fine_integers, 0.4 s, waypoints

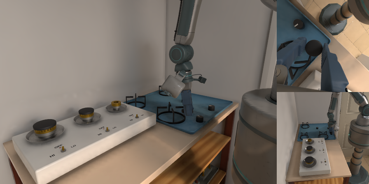R 378 44 83, -17 -5 -98, -61 79 6, 49. Base. Camera -102 596 387, 81 -51 -28, -54 -84 -3
37793,4358,8289,9665,-28027,-45,4867,0,0,0

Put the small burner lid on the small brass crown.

47673,13724,11835,9671,-28032,1,4626,10,1,-1
